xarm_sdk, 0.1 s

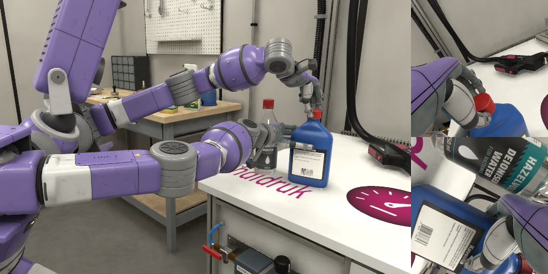R 749 248 126, 98 -6 -18, 6 100 0, 57, tips 14 8 125, 21 81 125, 4 79 125, -13 79 122. L 759 241 226, 31 8 -95, -57 -78 -25, 33, tips 15 -22 124, 24 -70 125, 6 -69 125, -10 -41 64. Camera 465 -666 393, -2 96 -26, 100 2 0
right.set_servo_cartesian([748.8, 248.0, 126.0, -179.6, 79.7, 176.7])
right.set_gripper_position(506)
right.move_thumb(14.5, 7.9, 124.6)
right.move_index(20.8, 80.6, 125.3)
right.move_middle(3.6, 79.4, 125.1)
right.move_ring(-12.8, 78.9, 121.9)
left.set_servo_cartesian([759.4, 241.2, 226.5, -165.1, -11.1, -38.8])
left.set_gripper_position(293)
left.move_thumb(14.9, -21.8, 123.9)
left.move_index(23.7, -70.4, 125.0)
left.move_middle(5.8, -69.2, 125.2)
left.move_ring(-9.5, -40.6, 64.1)

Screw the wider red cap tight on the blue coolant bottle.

right.set_servo_cartesian([748.7, 247.6, 126.3, -180.2, 79.7, 176.2])
right.set_gripper_position(373)
right.move_thumb(15.8, 43.3, 117.7)
right.move_index(20.5, 64.6, 123.2)
right.move_middle(3.9, 66.1, 122.2)
right.move_ring(-12.5, 73.8, 121.3)
left.set_servo_cartesian([759.3, 241.1, 227.4, -164.9, -10.1, -44.3])
left.set_gripper_position(154)
left.move_thumb(18.1, -54.3, 113.2)
left.move_index(21.7, -53.4, 121.0)
left.move_middle(5.8, -52.2, 119.2)
left.move_ring(-9.5, -40.6, 61.1)
